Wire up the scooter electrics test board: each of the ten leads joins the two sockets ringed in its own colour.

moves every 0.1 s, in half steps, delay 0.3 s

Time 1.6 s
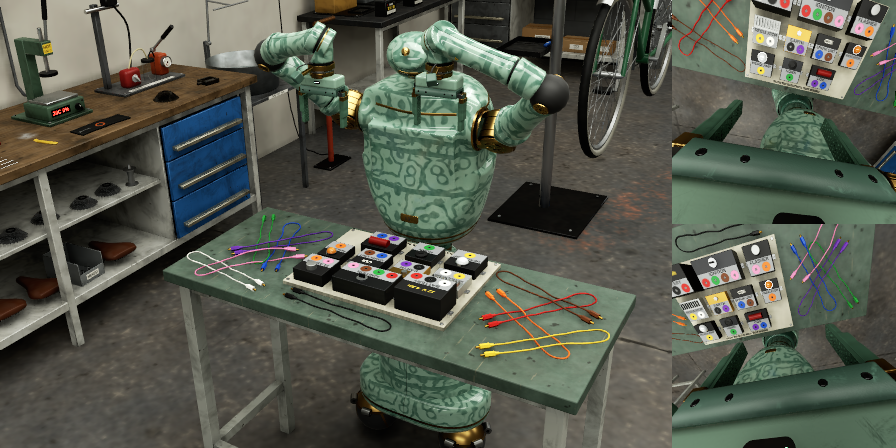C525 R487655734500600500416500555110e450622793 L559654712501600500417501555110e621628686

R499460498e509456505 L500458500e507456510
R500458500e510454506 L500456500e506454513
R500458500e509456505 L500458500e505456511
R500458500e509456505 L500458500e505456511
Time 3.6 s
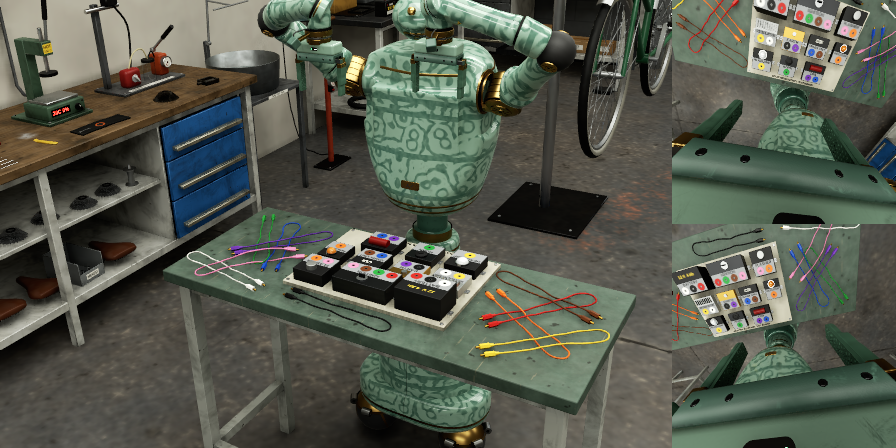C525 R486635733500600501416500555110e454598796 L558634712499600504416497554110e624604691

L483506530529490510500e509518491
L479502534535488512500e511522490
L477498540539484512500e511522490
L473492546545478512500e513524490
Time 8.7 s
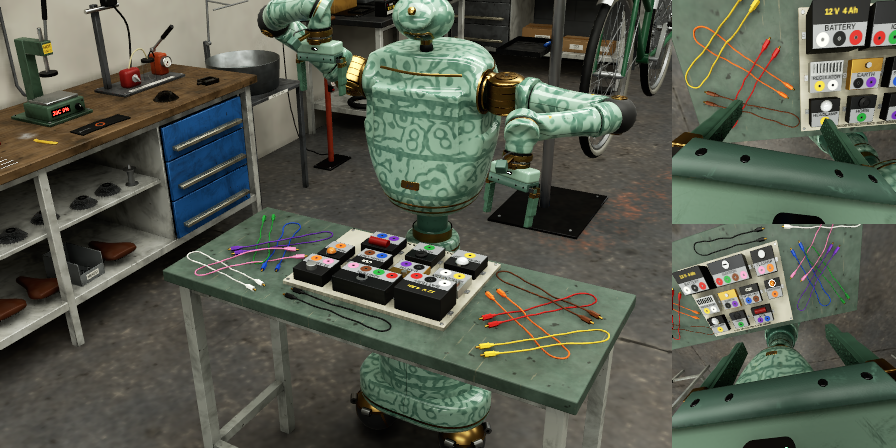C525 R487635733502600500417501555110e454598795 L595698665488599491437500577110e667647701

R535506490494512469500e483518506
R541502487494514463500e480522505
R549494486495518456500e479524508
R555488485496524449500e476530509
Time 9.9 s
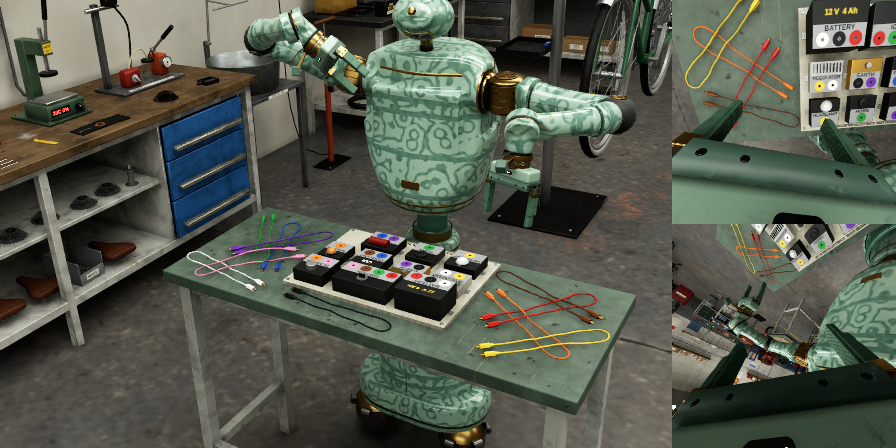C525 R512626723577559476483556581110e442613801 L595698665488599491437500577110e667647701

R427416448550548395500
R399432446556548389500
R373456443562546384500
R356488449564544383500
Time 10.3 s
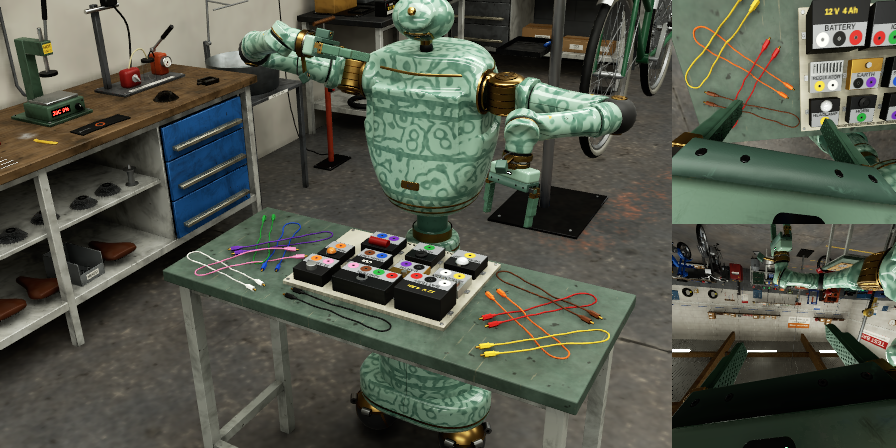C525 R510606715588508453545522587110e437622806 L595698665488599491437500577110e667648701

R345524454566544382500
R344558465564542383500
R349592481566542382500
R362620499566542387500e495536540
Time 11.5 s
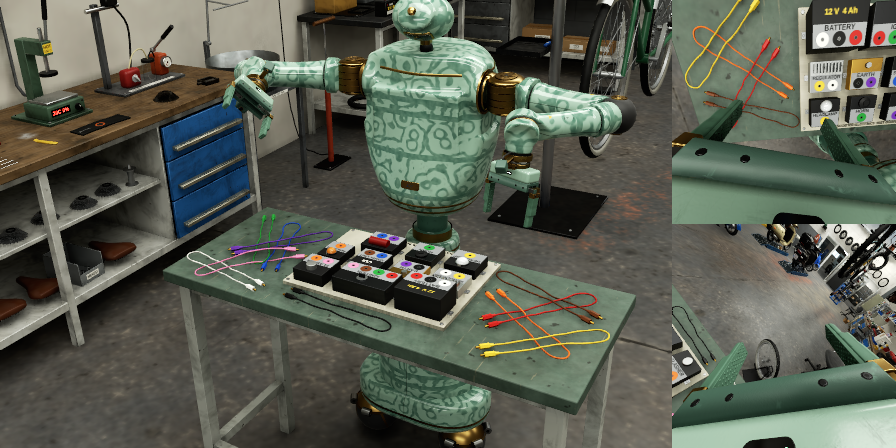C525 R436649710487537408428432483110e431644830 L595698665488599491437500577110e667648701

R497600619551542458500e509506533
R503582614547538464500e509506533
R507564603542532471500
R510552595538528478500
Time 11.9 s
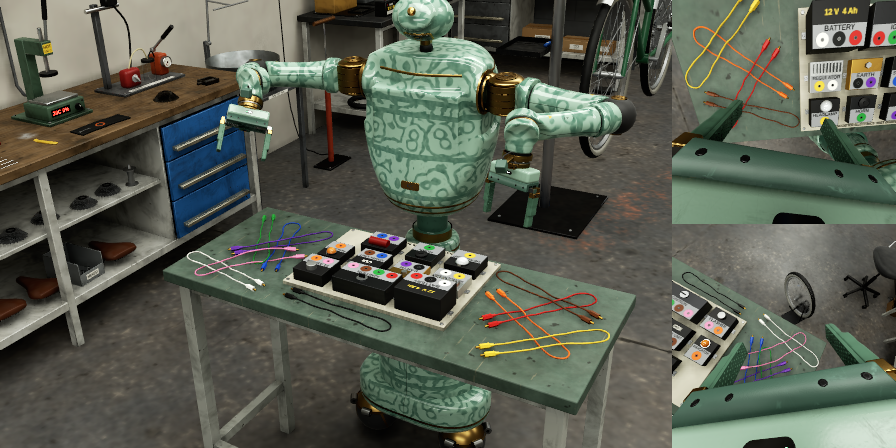C525 R429678734484576437403474494110e433647841 L595698665488599491437500577110e667648701

R511540583533524482500 L500500500
R509530571527518487500
R506524559522516490500
R504516545517512494500
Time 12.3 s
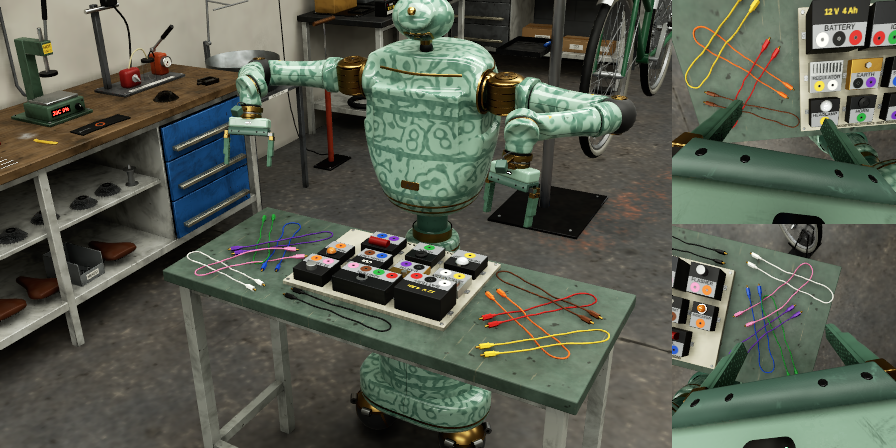C525 R431692757491594466401495515110e435648848 L595698665488599491437500577110e667648701

R501510530514508496500
R500504513
R500500504
hold
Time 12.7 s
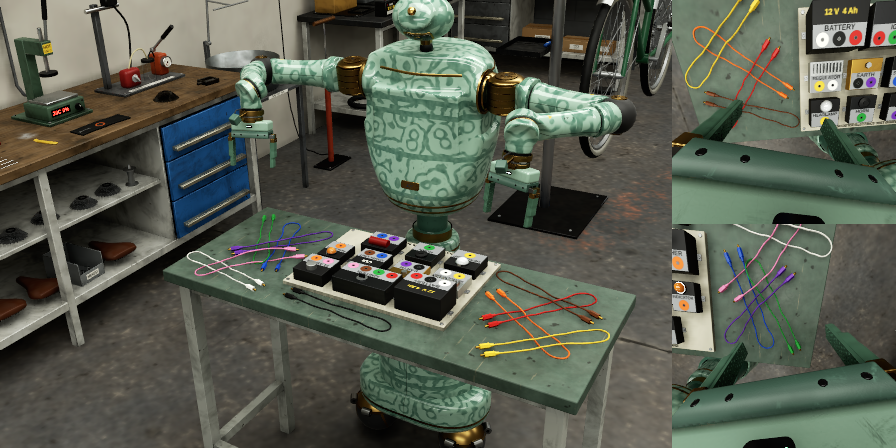C525 R432698769495598483404500526110e437648852 L595698665488599491437500577110e667648701

hold
hold
B503506500
R500500500 B510519500
B517533500
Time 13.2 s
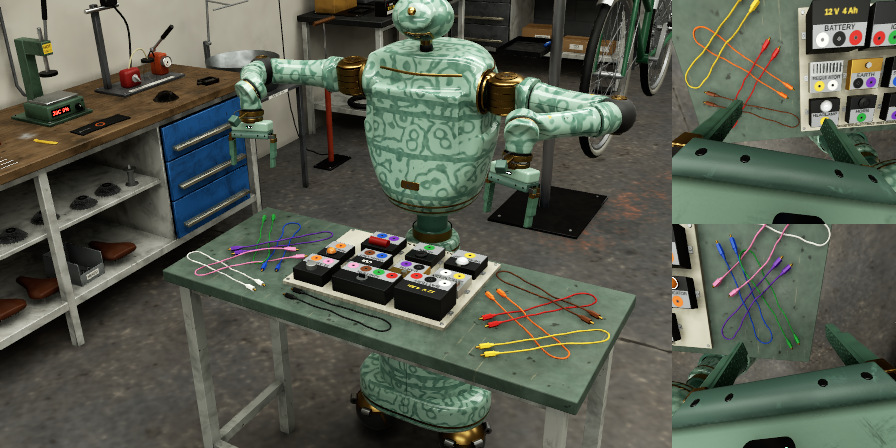C525 R432698771496599486404500528110e437648852 L595698665488599491437500577110e667648701

B521540501
B521540501
B517532501
B510519500
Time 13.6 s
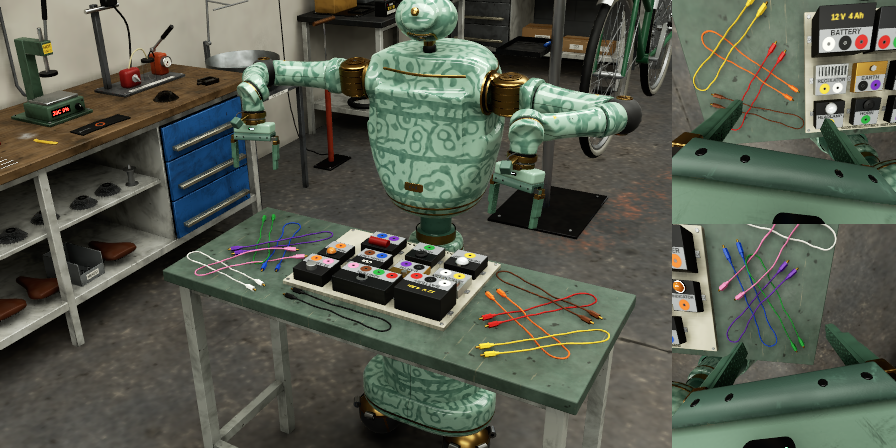C525 R436698765496599485404500528110e441648845 L598698658489599490437500577110e671648694

hold
hold
hold
hold
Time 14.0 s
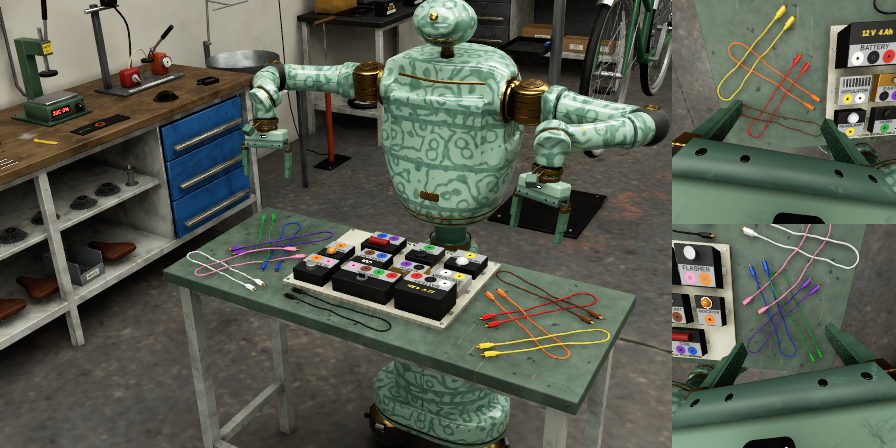C525 R444698750495599486404499527110e448648831 L607699643488599491436499577110e678648681

hold
hold
hold
E498501
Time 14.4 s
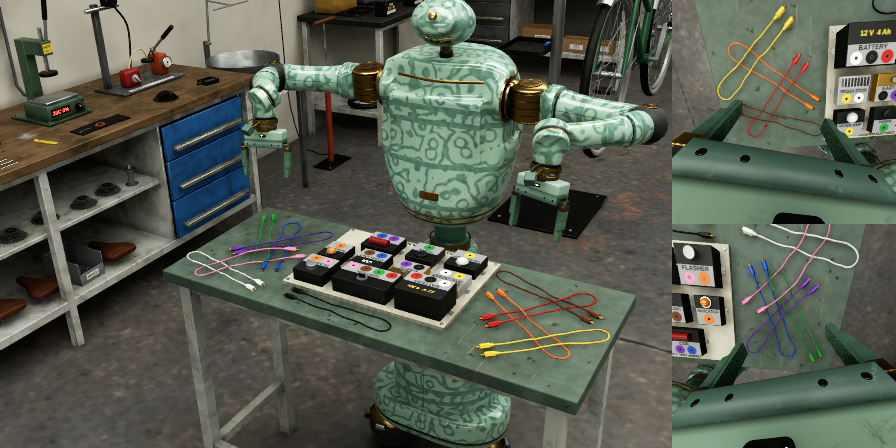C525 R444698751496599486404500527110e448648831 L606698644488599491436500577110e678648681

E487504
E473509
E466511
E474509
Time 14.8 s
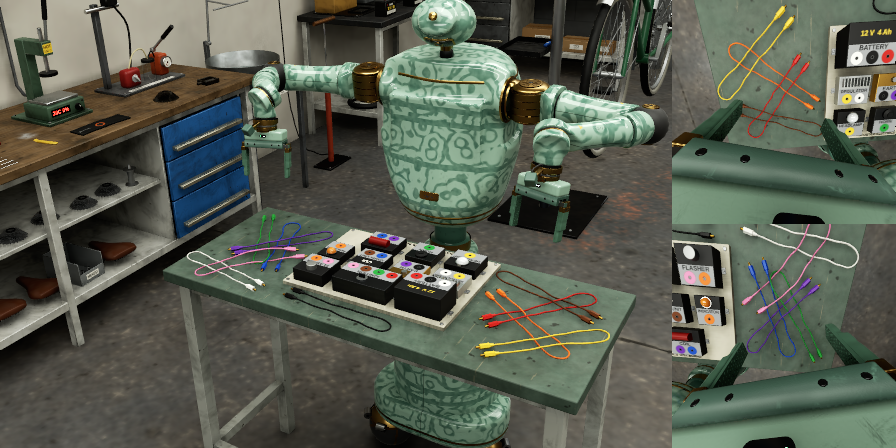C525 R444698751496599486404500527110e448648831 L607698644488599491436500577110e678648681

hold
hold
hold
hold
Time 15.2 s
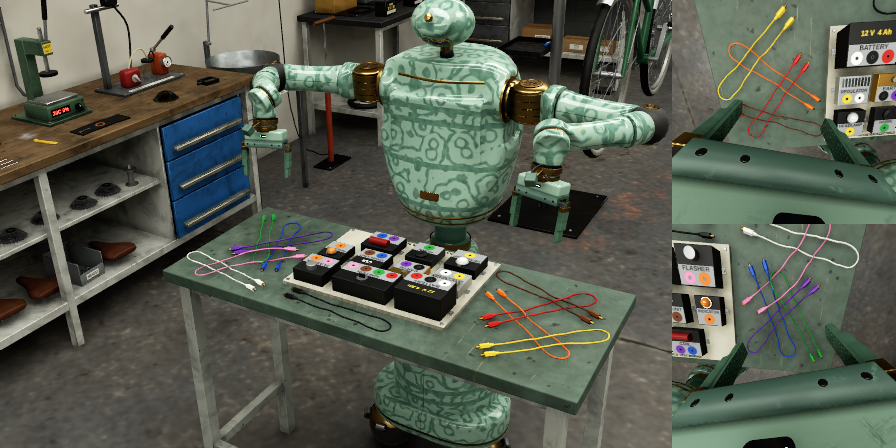C525 R444698750496599486404500527110e448648831 L607698644488599491436500577110e678648681

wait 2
L500488500507486503460
L497476499512472507460
L493474493513466508460
L490478488514464507462
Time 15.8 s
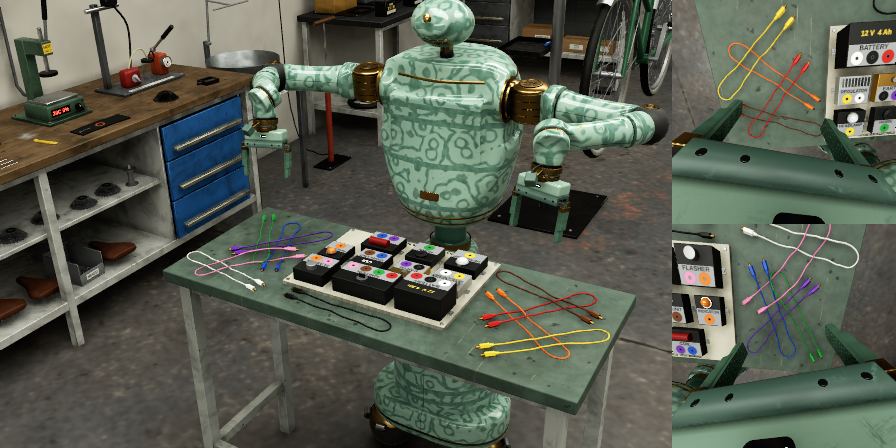C525 R444698750496599486404500527110e448648831 L607698644488599491436500577110e678648681

L486486483514464507500
L484494479514466507500
L486500478513466508500
L486504478513466508500
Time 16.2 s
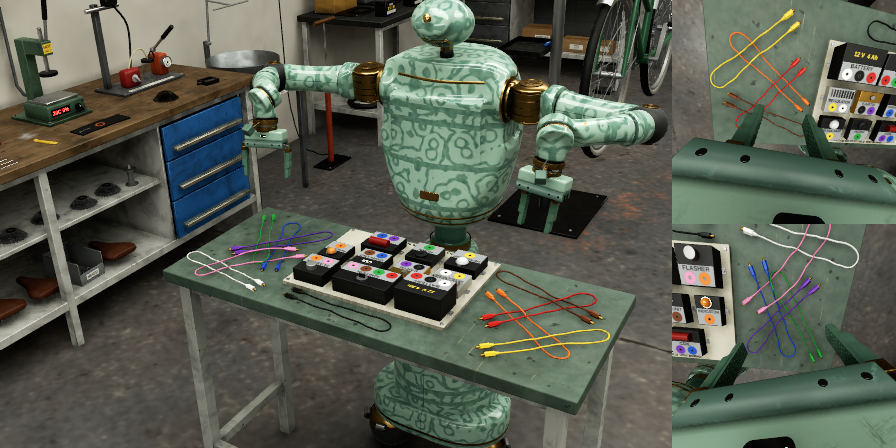C525 R444698750496599486404500527110e448648831 L605694643485599496421490560040e677647679

L486508478514466507500
L484512479514466507500
L484514479513464508500
L485514481513464508500
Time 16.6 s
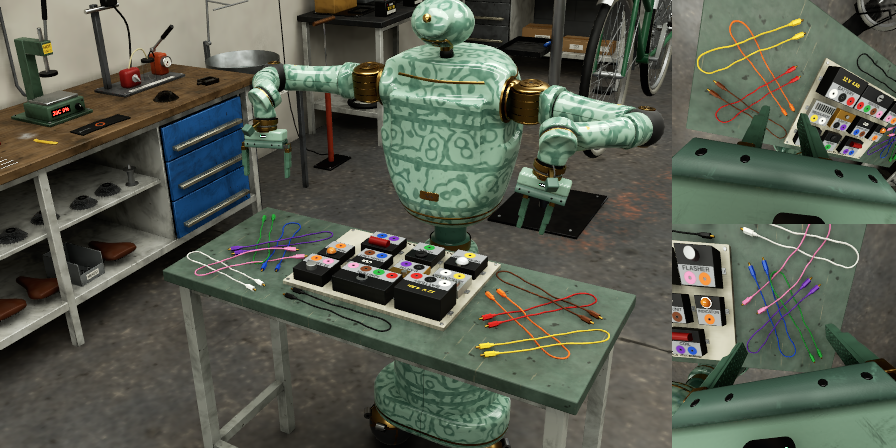C525 R444698750496599486404500527110e448648831 L602693638480598502409481536039e674647676

L488514482513466508500
L488514482513466508500
L488516482513466508500
L488516482513466508500
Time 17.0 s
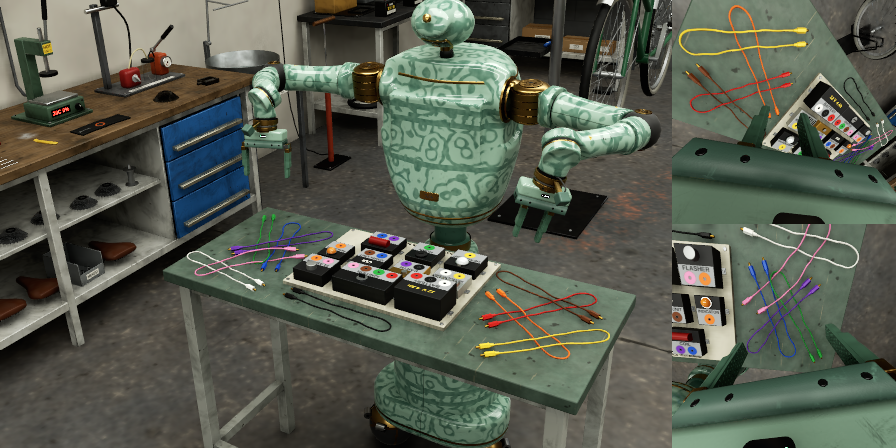C525 R444698750496599486404500527110e448648831 L599696634474596506404473509039e671648674

L486518483513466508500
L486518483513466508500
L488518482514464507500
L489518483514466507500
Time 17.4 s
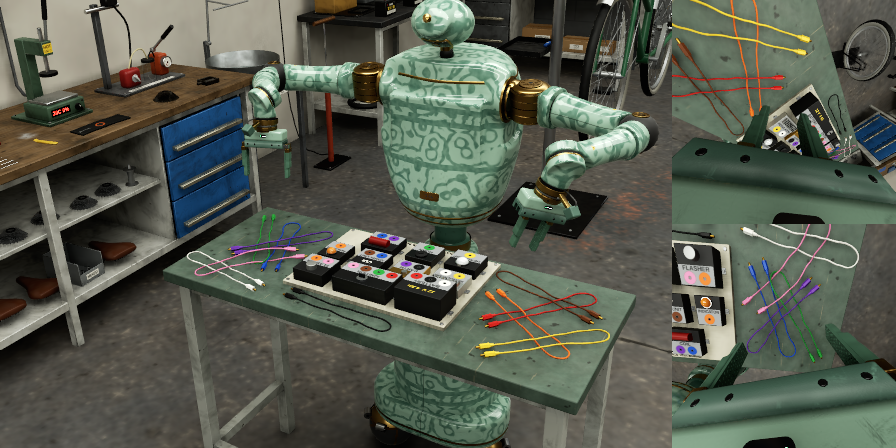C525 R444698750496599486404500527110e448648831 L596700630467594507407468482039e670650673

L489520483513466508500
L489520483513466508500
L490520485513466508500
L490520485513464508500
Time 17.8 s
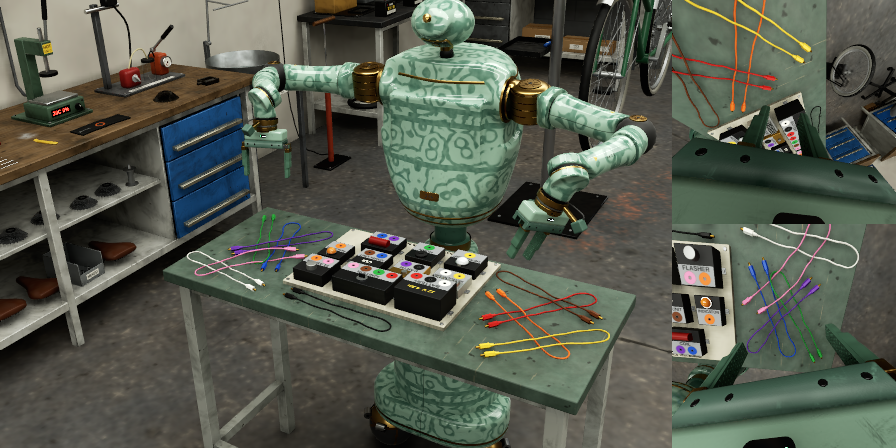C525 R444698750496599486404500527110e448648831 L593704626460591508417467455039e668651672

L490520485513464508500
L490522485513466508500
L492522484513466508500e495502496
L492522484514466507500
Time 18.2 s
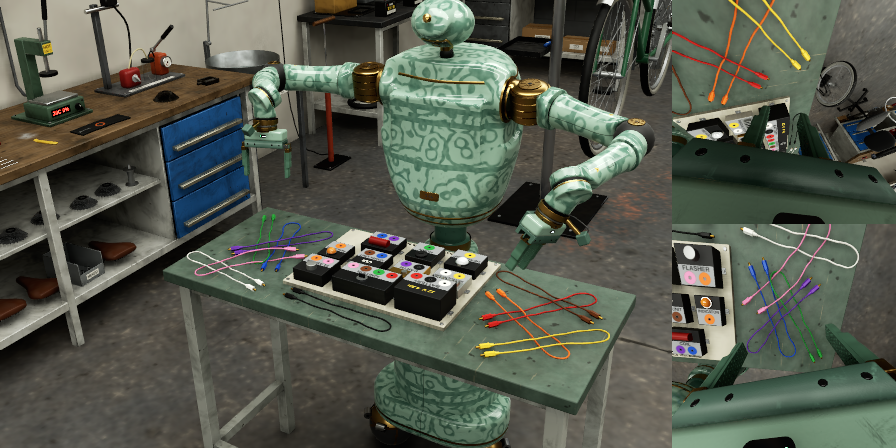C525 R444698750496599486404500527110e448648831 L591709623453588505433468433039e667653671

L491522487514464507500
L492524488513464508500
L494522487513466508500
L494524487513466508500
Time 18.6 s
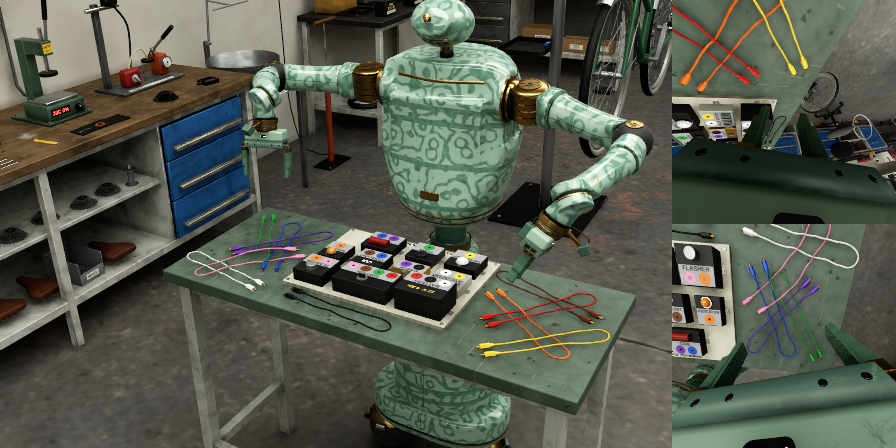C525 R444698750496599486404500527110e448648831 L589714619448585501454473415039e666654671

L494524487513466508500
L495526489513466508500
L496524491513466508500
L496524491513466508500
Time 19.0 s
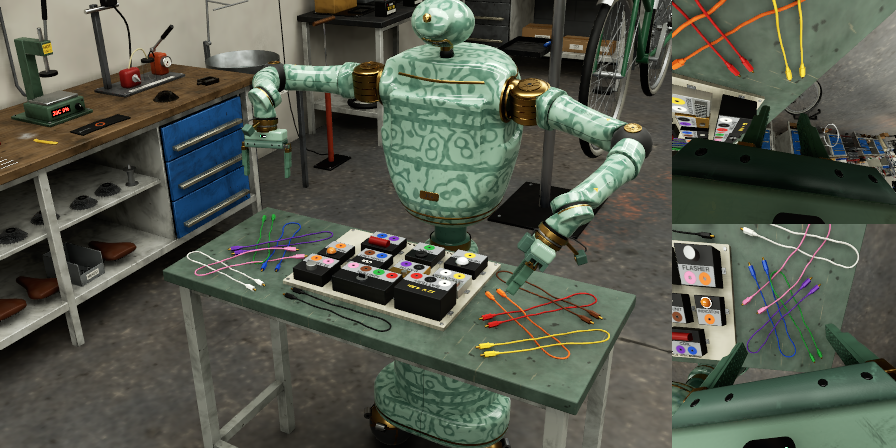C525 R444698750496599486404500527110e448648831 L587719616444582495480480404039e666656671

L495526492514466507500
L497528492514466507500
L497530492512468507500
L498532494509474506500
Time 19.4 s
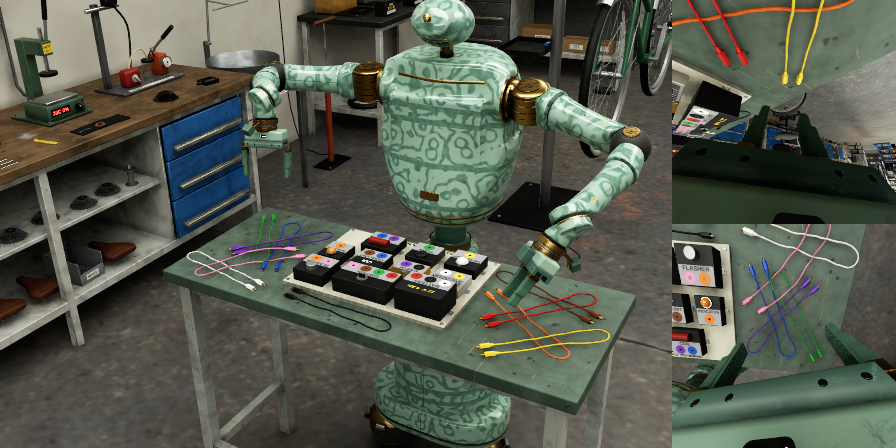C525 R444698750496599486404500527110e448648831 L586724614441580488506489401039e666658671

L498530497505486504500
L499526498
L502516499
L502508499
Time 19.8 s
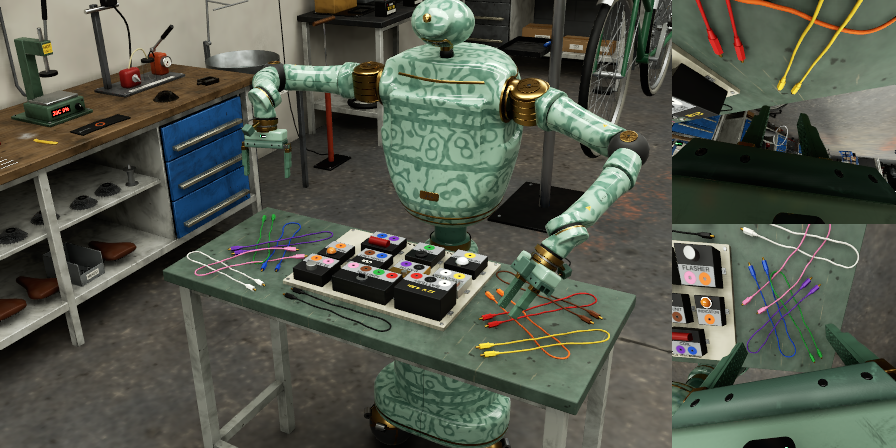C525 R444698750496599486404500527110e448648831 L585731613441579482529499404039e665660670

hold
hold
hold
R496508500506488506460 L501494502492510491500
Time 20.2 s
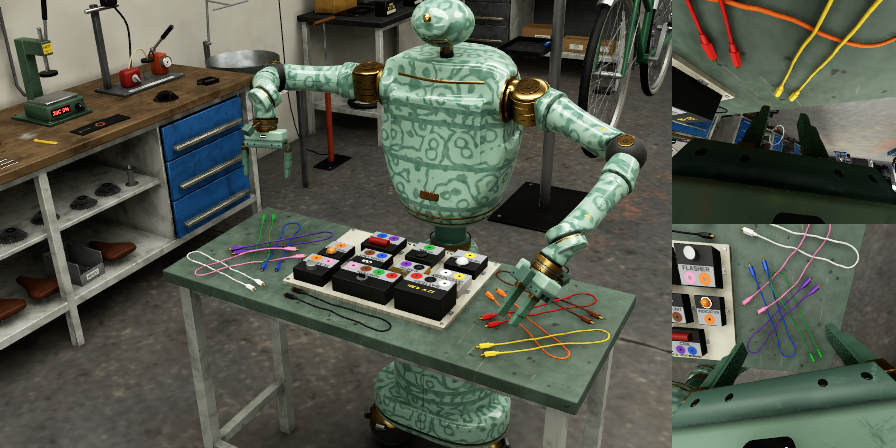C525 R444698750496599486404500527110e448648831 L585735612441578481530500405039e663661670

R488516500513474513460 L501490502482520483500
R486520500517470515460 L503490501478526481500
R487520501517470515462 L503490501480528480500
R487520501517470515500 L503490501480528480500
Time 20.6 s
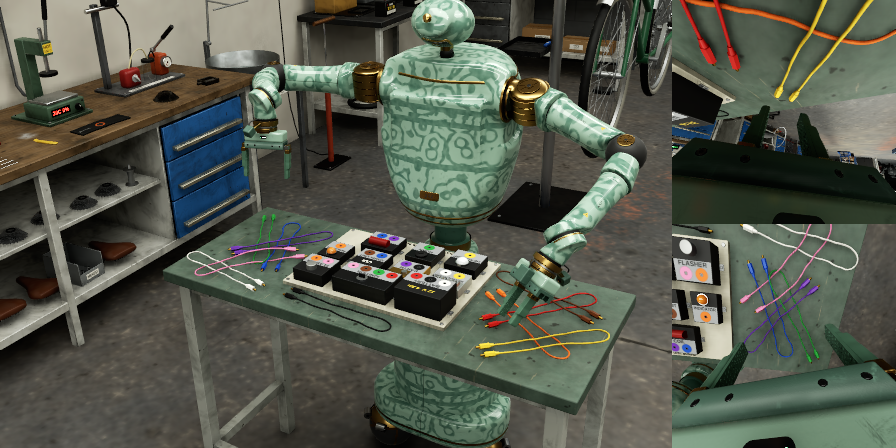C525 R443699750494599488402496521093e448648830 L585735612443580481525495403039e663661670

R487520501515470516500 L503490501481528481500e493486493
R486520500515470516500 L504490502482528480500
R487518499517470515500 L504488502483528480500
R487518499517470515500 L504490502484528479500
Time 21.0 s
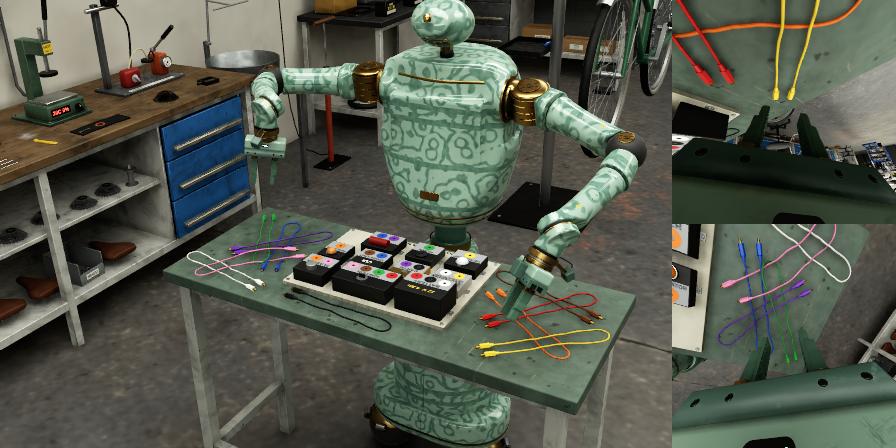C525 R440704750484599498401484497039e446649825 L586733612451584479503477403039e663659669

R487518499515468516500 L504490502484528479500
R486518500515470516500 L504490502484528479500
R487520499517470515500 L504488502484530479500
R487518499517470515500 L504490502486530478500
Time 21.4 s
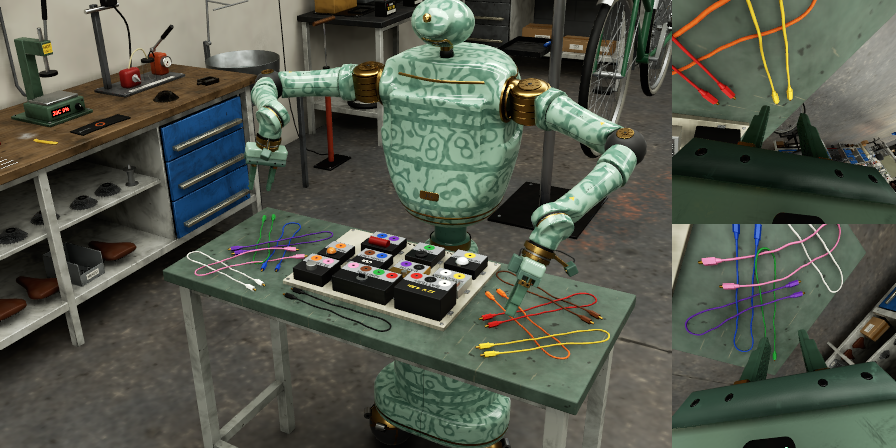C525 R437708750473596505407475473039e445651820 L587731612458588478479467408039e662657668

R487516499514472515500 L506492501487528480500
R493510500509482511500 L504494502492518488500
L501496502
hold
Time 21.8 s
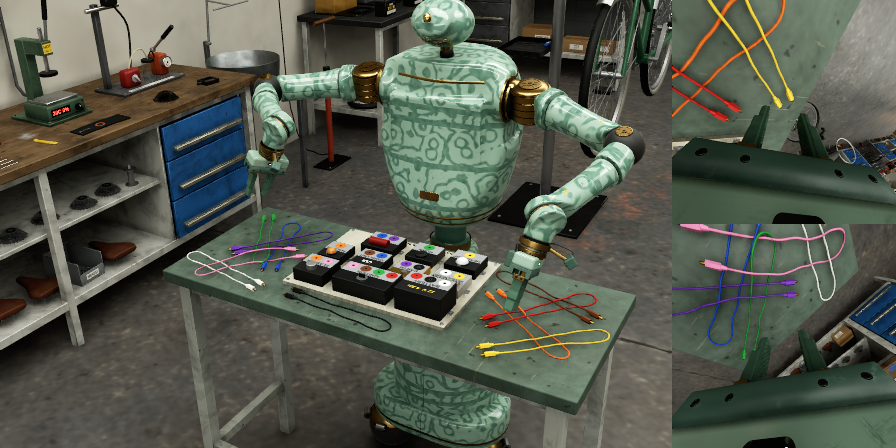C525 R434712750461591509419470449039e444654816 L587729613467591476454462420039e661656667

R500500500
R498502501500498500500 L500498500499502498500
R494508499506488506500 L503496501496512491500
R490514499513476513500 L505492504491524482500
R488518496517470515500 L505490504489530479500
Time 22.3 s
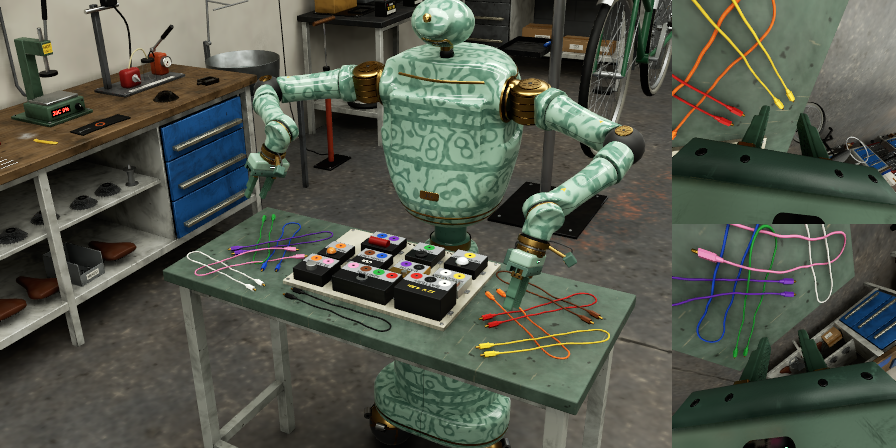C525 R434713750457590510423469445039e444655815 L588728613469592476448462423039e661655667

R488516496517470515500 L505488504490532478500
R486516497515470516500 L507490503491532479500
R487518499515468516500 L507490503491532479500
R489518498517470515500 L507490503493532478500
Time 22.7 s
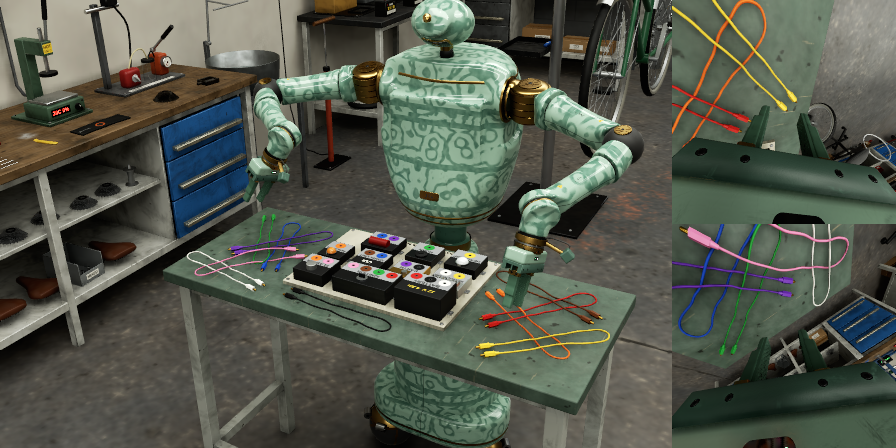C525 R432716749450586510434469431039e444656814 L588727613475593475434464434039e660655667

R490518495517470515500 L505488504493532478500
R490518495517470515500 L505490504493530478500
R490518495515470516500 L506490506495532477500
R491518497514470515500 L508490505498532478500
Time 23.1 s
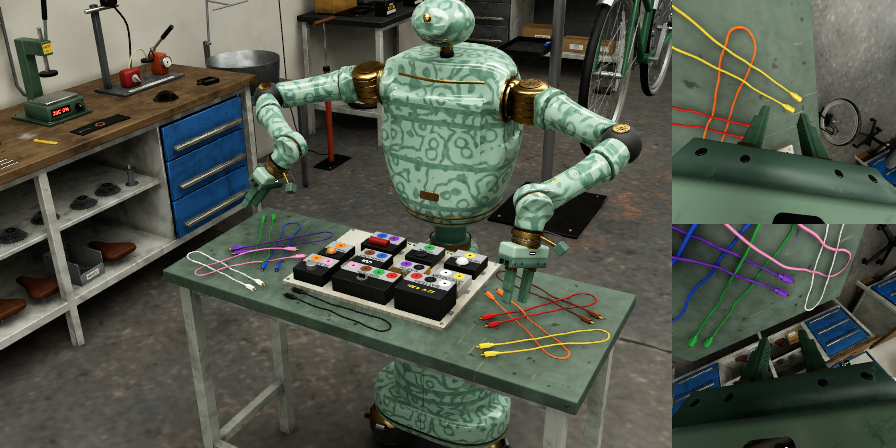C525 R429720749438578507455472415039e444659813 L590724613483595474415473454039e658654666

R490518495514468515500 L508490505498532478500
R490518495517468515500 L509492506498532478500
R491518497517470515500e500502500 L509492506498532478500e491488494
R492520495517470515500 L509492506499532477500
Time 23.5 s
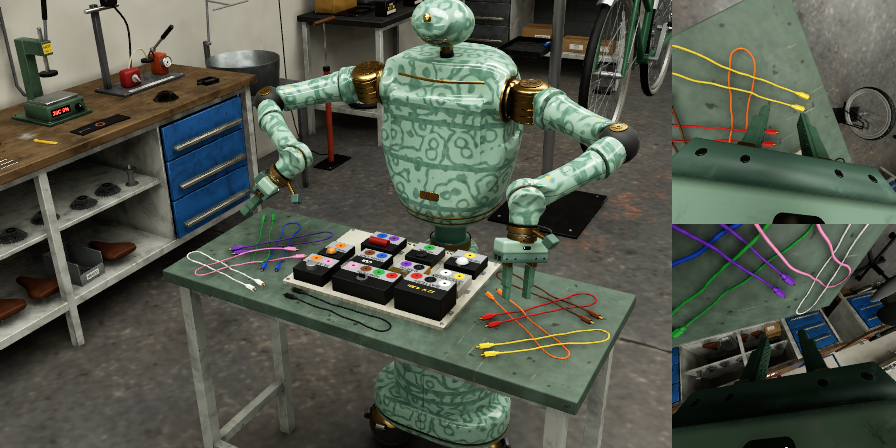C525 R427724747429570501478479405039e445662812 L591722614492596474404486477039e656652665

R491520494515470516500 L509490506500532478500
R492522495513472513500 L510492508500532478500
R495524496511478510500 L511496510502532477500
R496526498507488507500 L511498510502532477500
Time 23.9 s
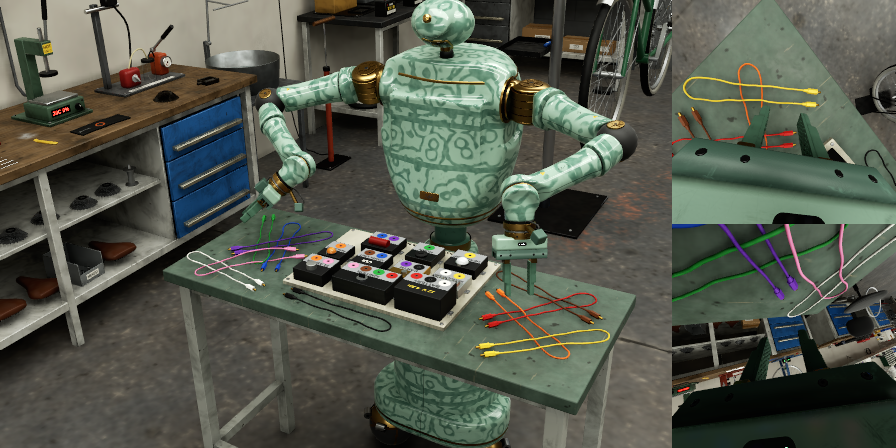C525 R425728746422563492502491400039e445663813 L593721615502596473400502501039e654651664

R496526498 L510500508503532479500
R498518501 L512502507505532478500
R499508503 L512504507505532478500
L509504506505532478500
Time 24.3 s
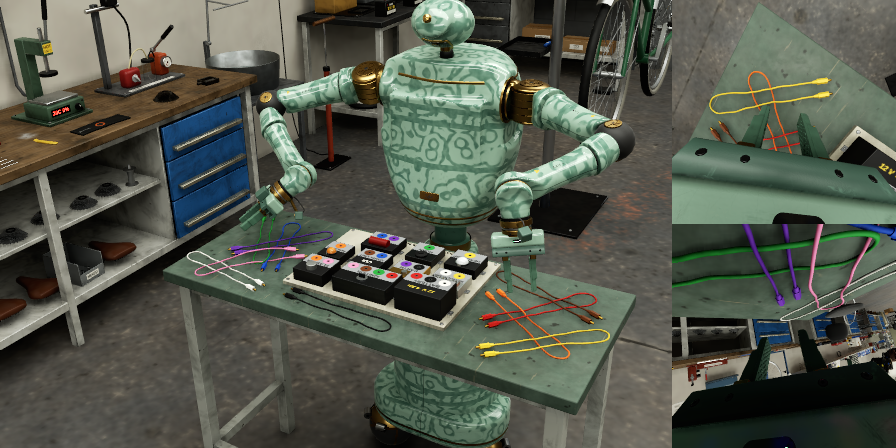C525 R423734745419557485519500402039e445665812 L595719617511596473405518525039e653650663

L509506506507530478500
L509508506509530477500
L508510505509530477500
L508510505507532478500
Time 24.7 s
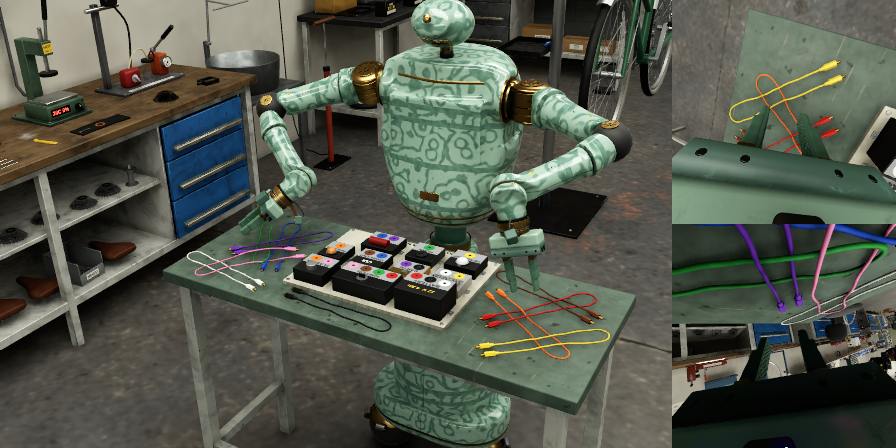C525 R423736745419557485519500402039e445667812 L597720618519594473418531548039e651650662

L505508504509532477500
L505508504512530478500
L505510504512530478500
L507510503512530478500
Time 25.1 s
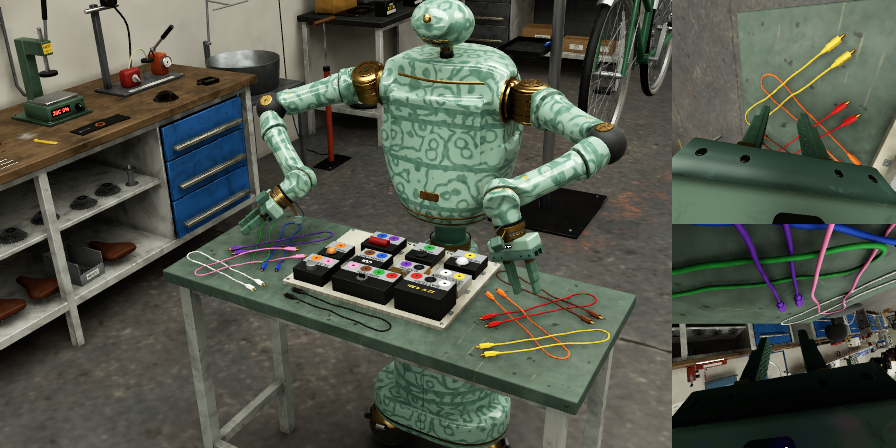C525 R423736745419557485519500402039e445666812 L599722619528592473437539567039e648651661

L507510503512530478500
L505508504513530480500
L505508504515528479500
L504508502516528477500
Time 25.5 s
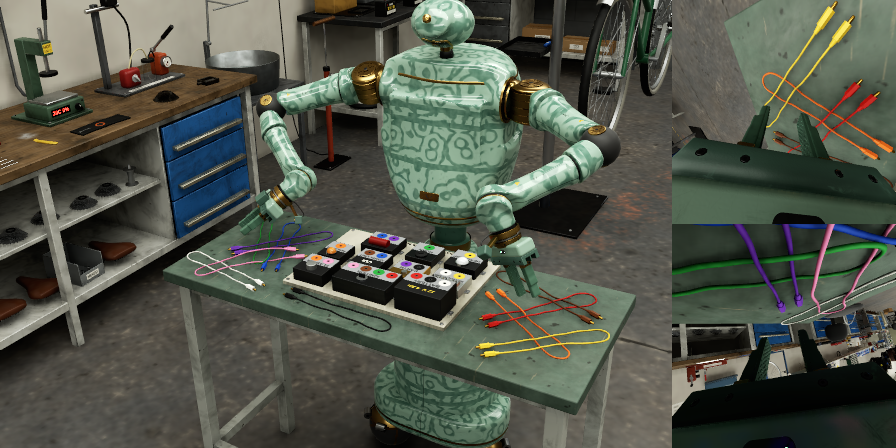C525 R423736745419557485519500402039e445666812 L600724619537589474461541582039e643652660

L504510502515528479500
L504510502516528480500
L505510504517528479500
L504508502519528478500
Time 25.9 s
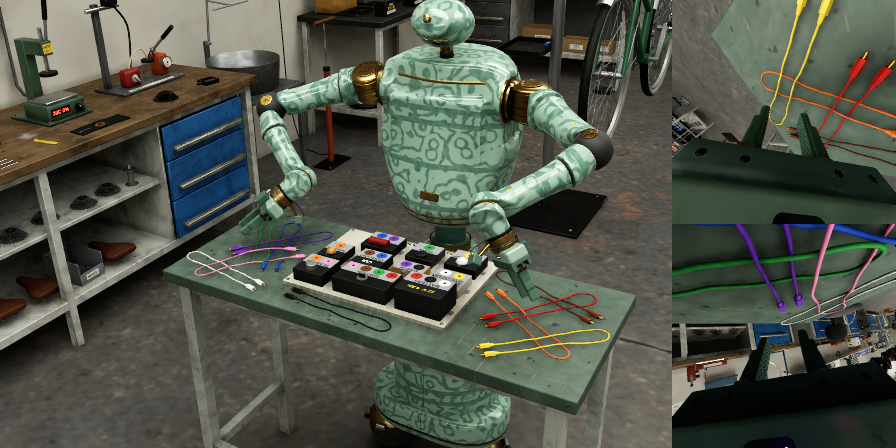C525 R423736745419557485518500402039e445666812 L601726620546585475486535593039e639653659

L504508502519526478500
L506508501520526480500
L504510502519526481500
L504514502519524481500
